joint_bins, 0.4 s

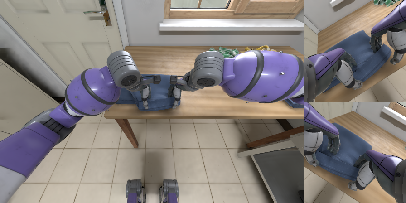R joints 108 50 -86 125 58 -75 77, 453 -91 839, -24 14 -96, 97 8 -23, 54, tips 15 12 124, 21 82 125, 4 81 126, -13 82 121. L joints 77 26 -51 121 40 -104 64, 451 21 840, -25 -14 -96, -97 8 24, 54, tips 15 -12 124, 21 -82 125, 4 -81 125, -13 -82 122. Torso joints 344. Base. Head 0 54. Camera 182 0 1213, 58 0 -81, 0 -100 0

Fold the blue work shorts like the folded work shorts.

128 129 127 130 127 128 130 144 128 128 128 128 128 128 128 128 127 128 128 128 127 129 128 130 128 127 129 144 128 128 128 128 128 128 128 128 128 128 128 128 128 128 128 128 128 128
